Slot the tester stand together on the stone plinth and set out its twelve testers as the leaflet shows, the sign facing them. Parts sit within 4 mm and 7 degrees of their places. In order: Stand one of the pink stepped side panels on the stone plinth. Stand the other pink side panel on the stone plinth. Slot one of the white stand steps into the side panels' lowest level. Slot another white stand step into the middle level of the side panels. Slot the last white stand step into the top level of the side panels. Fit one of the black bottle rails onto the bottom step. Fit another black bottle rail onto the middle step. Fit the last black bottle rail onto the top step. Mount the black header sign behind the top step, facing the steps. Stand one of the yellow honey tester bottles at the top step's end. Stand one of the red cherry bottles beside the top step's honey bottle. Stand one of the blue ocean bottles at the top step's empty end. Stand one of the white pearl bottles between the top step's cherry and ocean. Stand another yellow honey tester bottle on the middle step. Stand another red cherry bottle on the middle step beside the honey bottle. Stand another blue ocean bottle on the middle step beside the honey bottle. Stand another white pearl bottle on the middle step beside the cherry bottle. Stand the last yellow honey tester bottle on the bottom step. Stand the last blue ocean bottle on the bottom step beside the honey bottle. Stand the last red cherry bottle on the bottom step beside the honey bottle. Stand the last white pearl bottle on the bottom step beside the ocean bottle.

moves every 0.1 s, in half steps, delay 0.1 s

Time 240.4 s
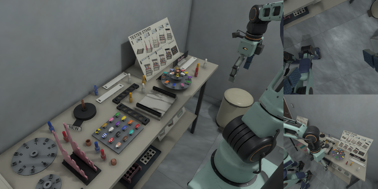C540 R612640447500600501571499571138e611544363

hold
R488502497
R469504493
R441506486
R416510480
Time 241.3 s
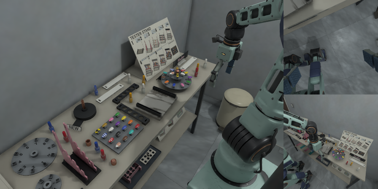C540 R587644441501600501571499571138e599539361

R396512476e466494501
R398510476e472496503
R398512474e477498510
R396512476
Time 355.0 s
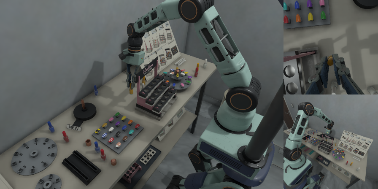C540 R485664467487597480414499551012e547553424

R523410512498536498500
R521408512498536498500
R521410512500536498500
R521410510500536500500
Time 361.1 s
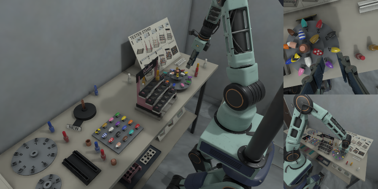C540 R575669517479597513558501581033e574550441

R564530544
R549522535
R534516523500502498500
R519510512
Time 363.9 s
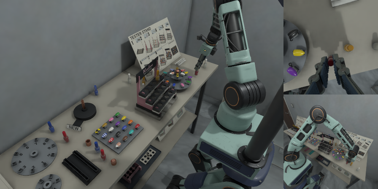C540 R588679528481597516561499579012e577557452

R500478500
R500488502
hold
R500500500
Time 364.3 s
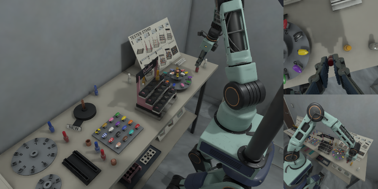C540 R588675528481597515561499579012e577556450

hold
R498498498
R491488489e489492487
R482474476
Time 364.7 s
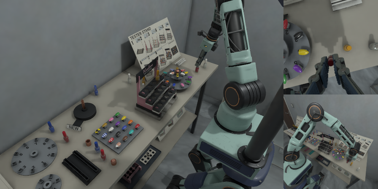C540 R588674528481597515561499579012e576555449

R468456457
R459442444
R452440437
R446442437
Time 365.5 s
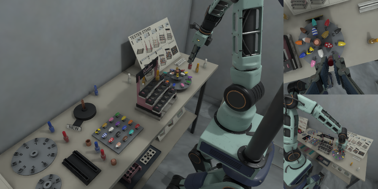C540 R566652502481597516561498579012e579538416

R424480434
R422486434500496500500
R422492436500496500500
R418494436498496500500
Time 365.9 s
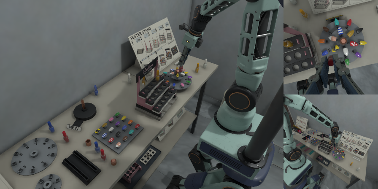C540 R549649488481597516558498581012e585536405

R420494438500496500500
R420494438500496502500
R420492438500496502500
R421496444498496500500
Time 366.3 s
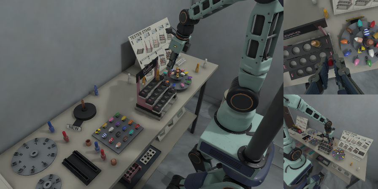C540 R531648474481597516556498583012e587535401

R423502464500496500500
R429508487
R445510503
R467510509
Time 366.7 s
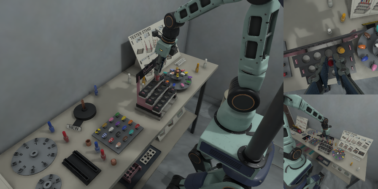C540 R516649469481597515555497584012e580536403

hold
R498500504
hold
R500500500
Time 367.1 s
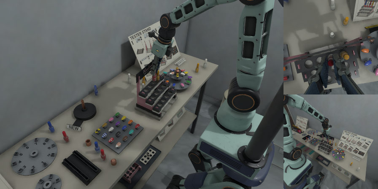C540 R514650470480597515555498584012e578536404

R500502500
R500508498
R500514498502500502500
R500516500
R502516500
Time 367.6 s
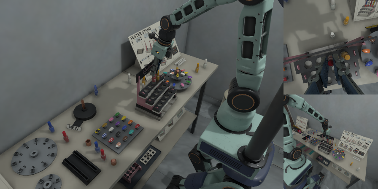C540 R514652470480597516555498584012e578536404

R500518500
R500516500
R500514500
R500512500
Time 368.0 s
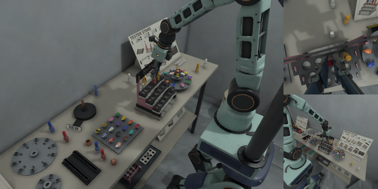C540 R514656470479597516554498584012e576537405

R500508500
hold
hold
R502502500500500498510
hold
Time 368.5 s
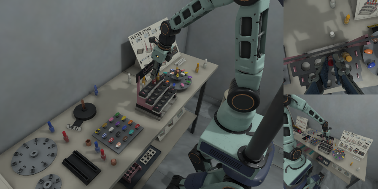C540 R514656470479597516555498584012e575537405

R500502500
hold
R502490498
R507472495
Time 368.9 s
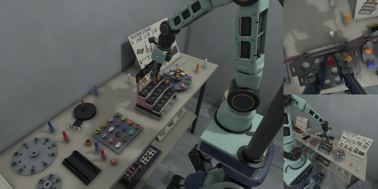C540 R515657470480597516555497584022e575537405

R507458489
R504450480
R491464467498500500510
R473488449498502500500
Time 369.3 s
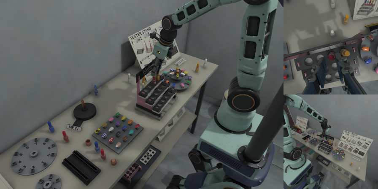C540 R516647467480597516555497584023e583535401

R456512436
R447522427500502500500
R442524418
R440524416498502500500
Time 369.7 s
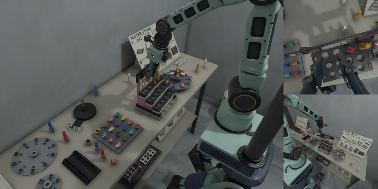C540 R508649455480597516556498583033e582535400

R440526418
R441526422
R439528420498502502500
R439528420e450512481
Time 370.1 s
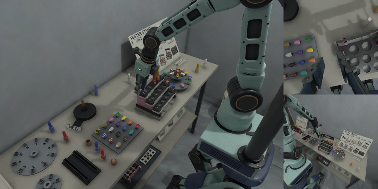C540 R493655434481597516557498582033e572537398

R437528422
R439528424500502500500
R439530424
R437532422498502502500
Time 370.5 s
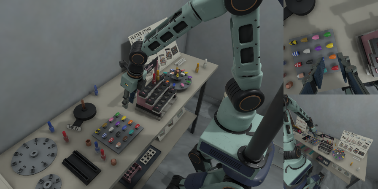C540 R479662417481597515558498581033e559541392

R437530422
R439530422
R439530424
R439530424500502500500
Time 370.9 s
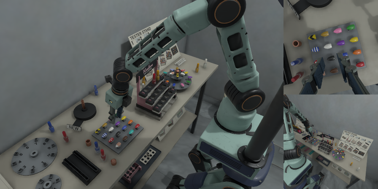C540 R466669400481597515559499581033e547548386

R441528428
R448526433498502502500
R459520448
R473512467
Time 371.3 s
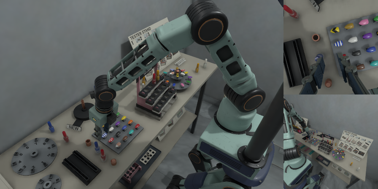C540 R454674385482597515561499580033e537555378

R484506480
hold
hold
hold
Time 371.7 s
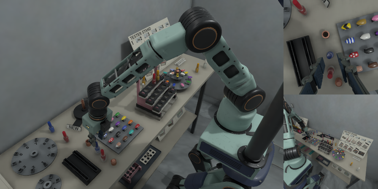C540 R451676381481597514560500580033e536557377

R494512501500500502500
R490526501
R490534503
R491534505
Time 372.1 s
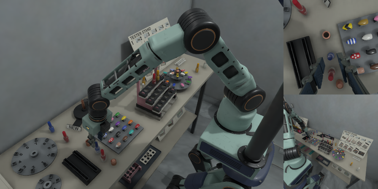C540 R450678381481597514560500580033e534558377

R493528505
R496520504
R498508500
hold
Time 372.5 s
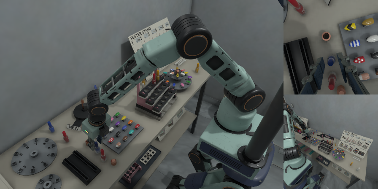C540 R449684382481597514560500580033e530562377

hold
R500500500500502500475
hold
hold
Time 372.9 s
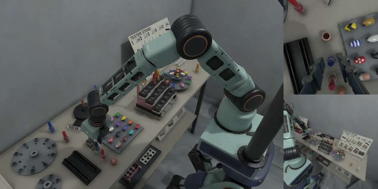C540 R449685382481597514561500579029e530562376

hold
hold
hold
R500498500
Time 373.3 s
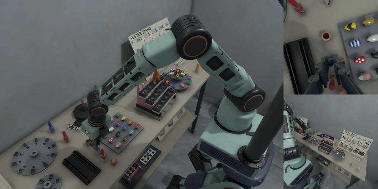C540 R449685382481597514561500579012e530562376

R500488500
R500476500
R500464500
R500460500
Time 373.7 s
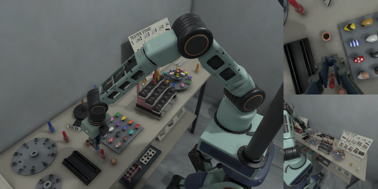C540 R449681382481597514561500579012e532560377

R500466500
R500476500
R500488500
hold
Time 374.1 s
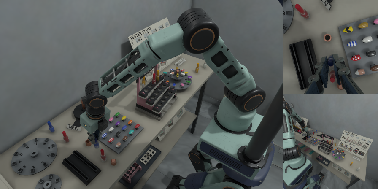C540 R449675382481597514561500579012e535557378

hold
R511492513500498500500
R523478530
R539462550498498502500
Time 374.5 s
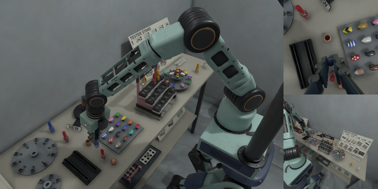C540 R450673384481597514560500580012e537555380

R550454563500498500500
R559450572500498500500
R561452574500498498500
R561456574500498498500
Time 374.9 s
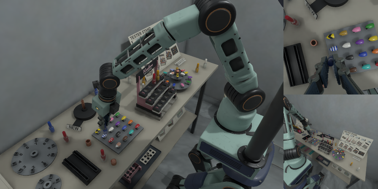C540 R461663398479597513559502581012e550545388

R563460574500498498500
R567464575
R567470575
R569474575
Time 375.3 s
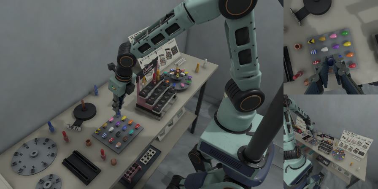C540 R475655415479597513558502582012e565539394

R571476573500498498500
R571476573
R571478575
R569482579
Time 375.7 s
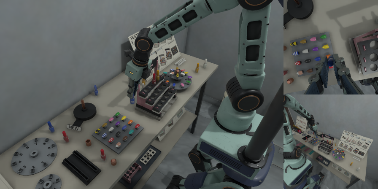C540 R491650431479597513557502582012e577536398

R563486580
R545498579500498500500
R529508573500494500500
R515512558
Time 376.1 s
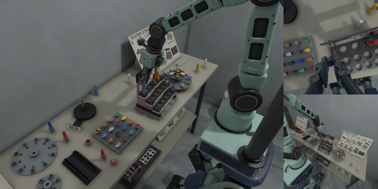C540 R503648448479597512556502583012e581535400

R507510537502498500500
R500506516502498500500
hold
R500500500
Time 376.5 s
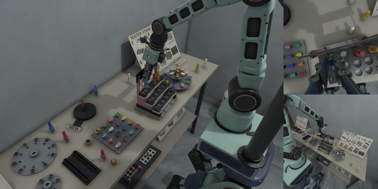C540 R504650455478597512554502584012e578536401

hold
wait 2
R500506498502500500500
R500514496
R500518498502500500500
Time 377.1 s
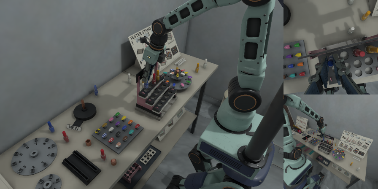C540 R504651455478597513554501584012e578536401

R500516500
R500516500
R502518500
R500516500
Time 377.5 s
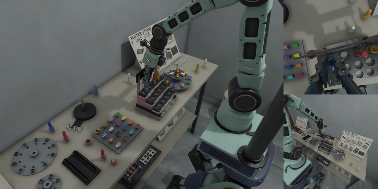C540 R504654454478597513554501584012e577536402

R500512500
R500506500
hold
hold
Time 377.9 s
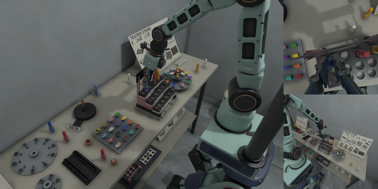C540 R504656454478597513554501584012e575537402

R500502500500500500510
hold
R500502500
hold
R502490498
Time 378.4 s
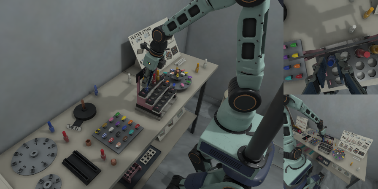C540 R504657454478597513554501584023e575537402

R506472497
R514456499
R522450504
R534464521500502500500
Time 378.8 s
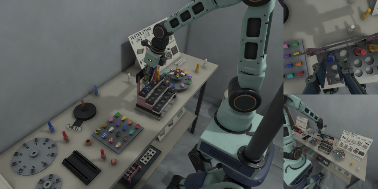C540 R506650454478597513554501584023e582535400

R550486543
R563504558498502500510
R570512567
R574514571
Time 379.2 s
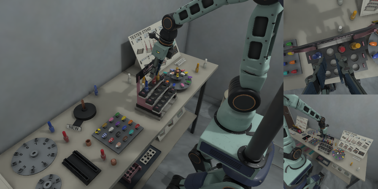C540 R516647462478597513555501584024e585535400

R574514571
R574514571
R574514571502502498500
R572514571
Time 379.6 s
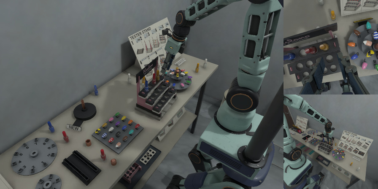C540 R534651480478597513555502583033e582536406

R574514571e469510535
R574514571e468512543
R572514571
R576514572
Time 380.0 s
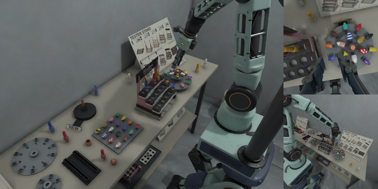C540 R550654495478597513556501583033e576538415

R574514571
R574516571500502500500
R574516571
R574518569502502498500
